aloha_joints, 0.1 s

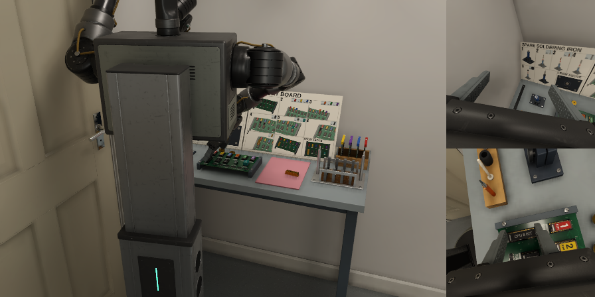R joints 78 12 -121 85 -25 -5 -100, 514 9 48, 8 49 -87, 98 -17 0, 50. L joints 145 -2 -125 121 -73 -4 -166, 553 140 498, 74 31 -60, 5 -91 -41, 110. Torso joints 840. Base. Camera -1029 -364 749, 90 18 -39, 19 -98 -1
[2.535, -0.039, -2.187, 2.105, -1.270, -0.078, -2.906, 1.00, 1.359, 0.212, -2.120, 1.491, -0.443, -0.083, -1.744, 0.46, 0.840, 0.000, 0.000, 0.000]

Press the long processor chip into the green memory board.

[2.533, -0.038, -2.188, 2.101, -1.269, -0.079, -2.910, 1.00, 1.348, 0.208, -2.123, 1.474, -0.436, -0.078, -1.753, 0.37, 0.840, 0.000, 0.000, 0.000]
